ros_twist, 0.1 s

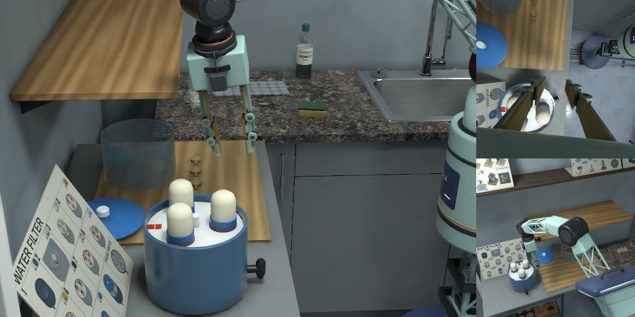R 771 335 280, -16 -14 -98, -99 8 14, 56. Camera 837 1749 946, -5 -89 -45, -100 5 0

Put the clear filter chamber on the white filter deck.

twist: {linear: {x: 0.000, y: -0.165, z: 0.021}, angular: {x: -0.16, y: 0.35, z: 1.07}}
gripper: {position: 0.049}
